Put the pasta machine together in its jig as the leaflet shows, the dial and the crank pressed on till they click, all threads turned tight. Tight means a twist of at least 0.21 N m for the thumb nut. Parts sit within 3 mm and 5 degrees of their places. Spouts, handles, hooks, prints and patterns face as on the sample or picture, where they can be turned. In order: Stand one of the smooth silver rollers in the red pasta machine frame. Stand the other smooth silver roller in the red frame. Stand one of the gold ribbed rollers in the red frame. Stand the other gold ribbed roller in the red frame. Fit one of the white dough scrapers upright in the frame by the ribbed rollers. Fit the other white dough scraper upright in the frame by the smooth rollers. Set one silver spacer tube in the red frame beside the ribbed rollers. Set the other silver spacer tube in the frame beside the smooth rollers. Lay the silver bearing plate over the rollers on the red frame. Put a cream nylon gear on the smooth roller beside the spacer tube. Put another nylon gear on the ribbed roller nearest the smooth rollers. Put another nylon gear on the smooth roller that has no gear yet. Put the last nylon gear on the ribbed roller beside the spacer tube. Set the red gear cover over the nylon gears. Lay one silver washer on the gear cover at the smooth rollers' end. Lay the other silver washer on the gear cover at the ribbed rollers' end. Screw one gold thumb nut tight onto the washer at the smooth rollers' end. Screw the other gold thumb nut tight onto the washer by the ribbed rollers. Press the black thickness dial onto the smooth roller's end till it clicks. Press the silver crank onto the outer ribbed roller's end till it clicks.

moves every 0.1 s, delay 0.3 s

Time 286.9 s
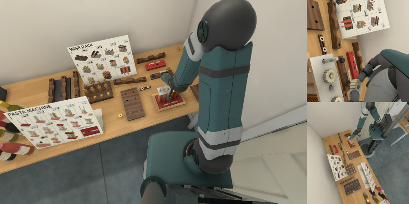C564 R526677370532590528435499576010t517529607i518563608m506545566e536543312 E504564

hold
hold
R500507500
R500515500
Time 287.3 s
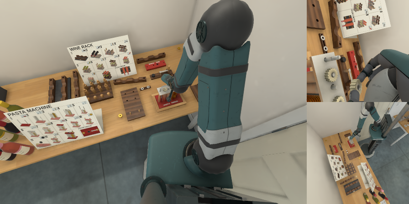C564 R527678370532590528436499576010t517529607i518563608m506545566e536544313 E504564

R500519500
R500517500
R500513499
R500510499
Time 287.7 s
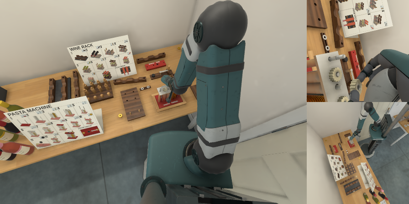C564 R527683370532590528436499576010t517529607i518563608m506545566e535548317 E504564

R500507500
R500506500
R500504500
R500504500
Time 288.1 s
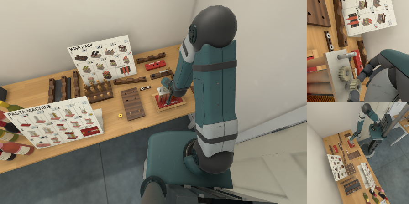C564 R527688370532590528436499576010t517529607i518563608m506545566e534552321 E504564

hold
hold
hold
R500503500
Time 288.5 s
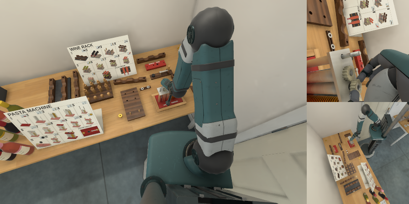C564 R527689370532590528435499576010t517529607i518563608m506545566e534553322 E504564

R500506500
R500505500
hold
hold
hold
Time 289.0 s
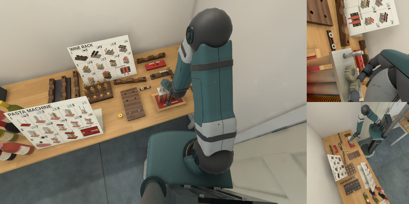C564 R527691370532590528435499576010t517529607i518563608m506545566e533555324 E504564

Rt500501500i500499500
Rt500499500i500501500
Rt500496501i500503500
Rt499494500i499505500
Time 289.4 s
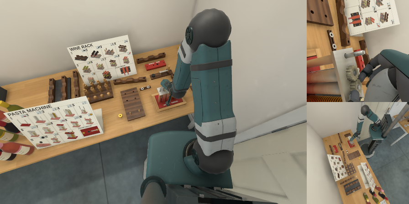C564 R527691370532590528435499576010t517529607i518563608m506545566e533555324 E504564

Rt499491499i499509499m500499504
Rt499496499i499507499m500499505
Ri500503499m500500505
Rt500501500m500500504
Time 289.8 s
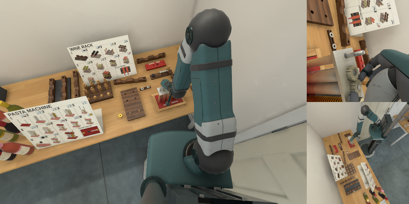C564 R527691370532590528435499576018t517524607i517568609m506545566e533555324 E504564

R501495500t501501500
R501489500m500500502
R500482500
R500480500
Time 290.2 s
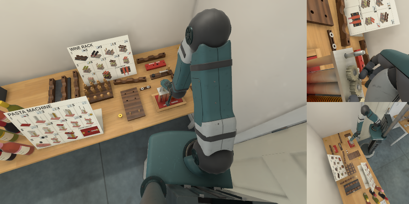C564 R527691370532590528435499576022t516521606i517573607m506544573e534554323 E504564

R500481500
R500485500
R500491500
hold
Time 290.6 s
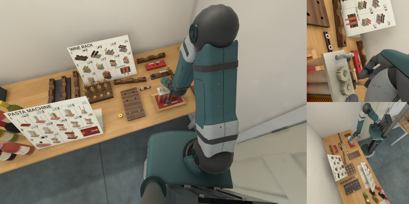C564 R527684370532590528435499576022t517521606i517572607m506544574e535548317 E504564

hold
R501500500
hold
hold
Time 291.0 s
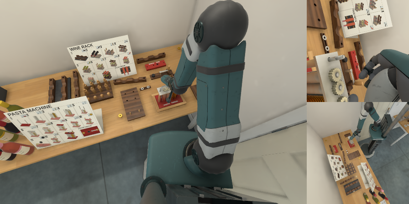C564 R527681370532590528435499576022t517521606i517572607m506544574e535546315 E504564

R500491500
R500481499
R501472495
R502469492
R502472493
